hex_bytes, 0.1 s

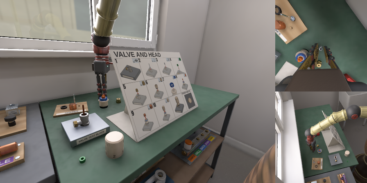R -172 231 632, 0 100 0, 9 0 100, 21. Base. Camera 1046, 1 31 95, 100 -4 0

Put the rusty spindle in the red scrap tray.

8007EA7F5800800800D6B800800800
